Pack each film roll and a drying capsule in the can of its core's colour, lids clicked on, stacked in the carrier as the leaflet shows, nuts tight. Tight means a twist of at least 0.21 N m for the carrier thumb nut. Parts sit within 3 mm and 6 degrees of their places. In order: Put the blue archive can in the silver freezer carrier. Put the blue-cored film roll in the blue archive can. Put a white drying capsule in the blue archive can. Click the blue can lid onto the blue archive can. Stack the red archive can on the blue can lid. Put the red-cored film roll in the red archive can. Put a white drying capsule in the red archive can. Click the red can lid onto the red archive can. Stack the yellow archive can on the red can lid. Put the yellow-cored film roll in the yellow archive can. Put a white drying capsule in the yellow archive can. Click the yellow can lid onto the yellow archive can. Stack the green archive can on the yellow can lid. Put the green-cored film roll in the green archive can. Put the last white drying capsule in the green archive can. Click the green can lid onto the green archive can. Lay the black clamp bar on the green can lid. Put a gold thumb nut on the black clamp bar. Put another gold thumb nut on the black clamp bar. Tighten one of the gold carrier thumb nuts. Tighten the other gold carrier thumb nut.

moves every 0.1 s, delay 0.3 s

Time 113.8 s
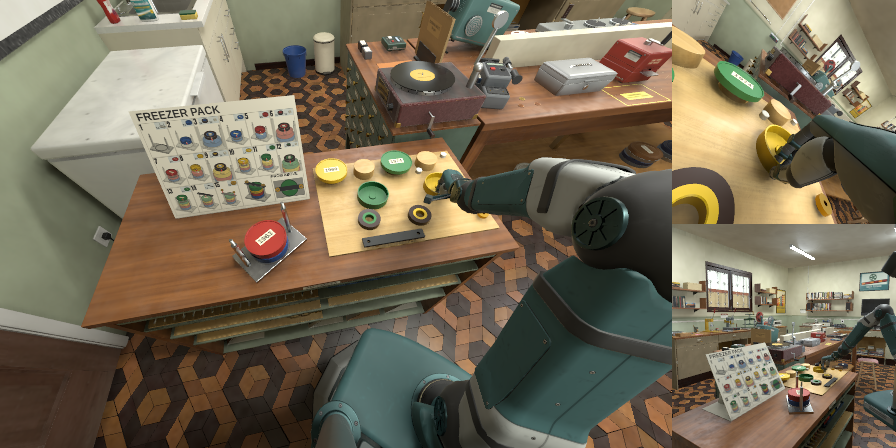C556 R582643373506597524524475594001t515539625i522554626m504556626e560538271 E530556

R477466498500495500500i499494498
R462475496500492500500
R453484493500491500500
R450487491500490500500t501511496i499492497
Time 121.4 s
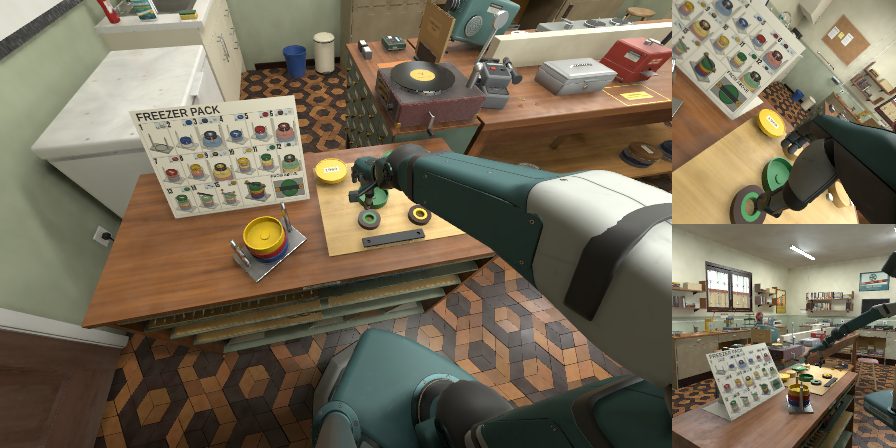C556 R519616352497600509478490597072t515503624i521590625m504590625e549530242 E530556

R556510502497512499500
R555512500497512499500
R550515499497511500500
R536518498498508500500
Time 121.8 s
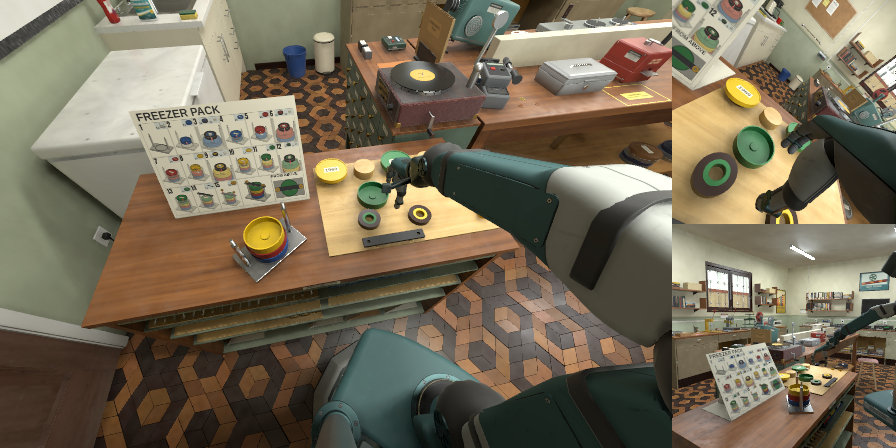C556 R541620356499600505496495600072t515503624i521590625m504590625e550530246 E530556

R522519498499504499500
R511513499
hold
R502501499
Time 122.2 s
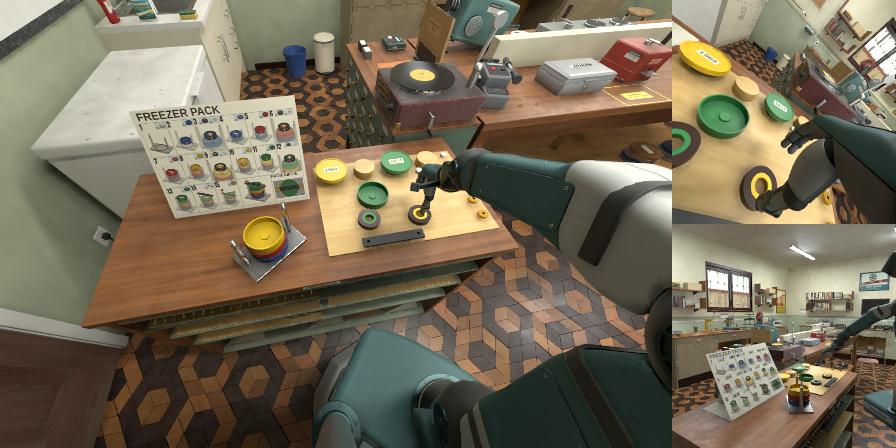C556 R560626355499600501512500599072t515503624i521590625m504590625e552531249 E530556

hold
hold
hold
hold
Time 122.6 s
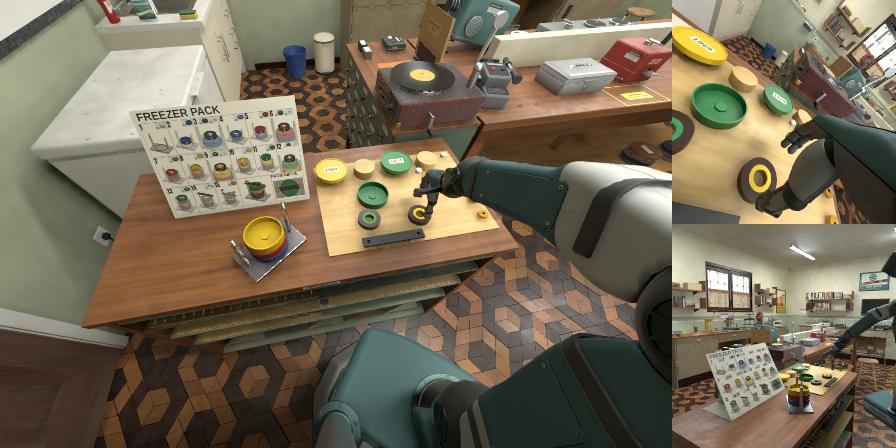C556 R563630355500600500513500599072t515503624i521590625m504590625e553531251 E530556

R500508500
R500517500
R500523501
R500524500
R500521500
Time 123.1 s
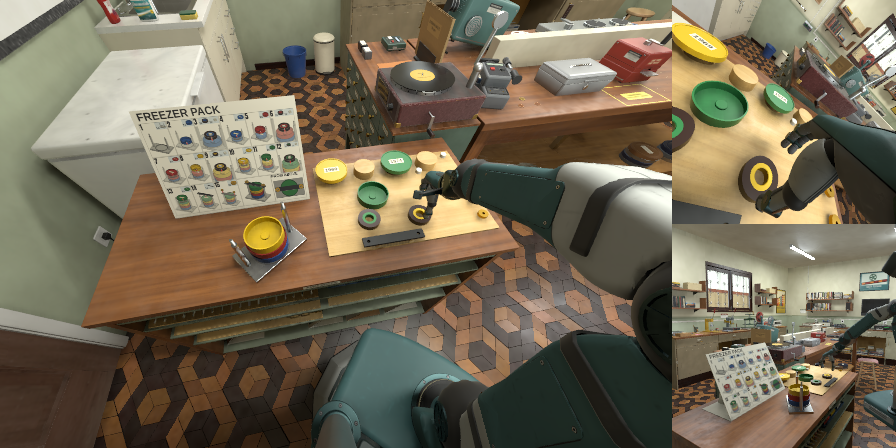C556 R563632355500600500513500599072t515503624i521590625m504590625e553531252 E530556

R500517500
R500509500
hold
hold
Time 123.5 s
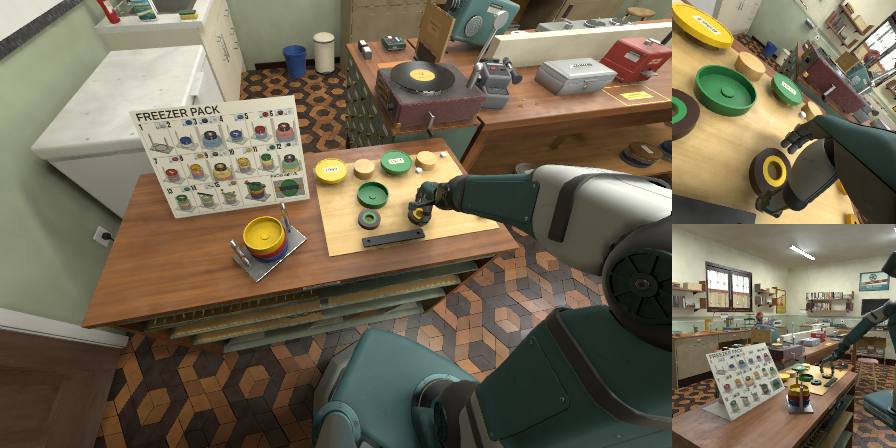C556 R563642355500600500513500599072t515503624i521590625m504590625e554533258 E530556

R500500500t500507500i500493500m500495500
hold
Ri500494500m500495500
Rt500501500i500499500m500495500
Rm500495500
